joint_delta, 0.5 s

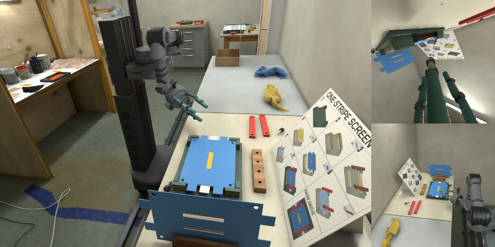R joints -22 109 70 117 101 109 -67, 433 -430 128, 73 -68 -10, 58 68 -45, 58. Torso joints 771. Base. Camera 586 -1234 572, -22 83 -52, 97 22 -7

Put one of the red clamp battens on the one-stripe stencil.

R607324305563507149744491 T501 B500500500
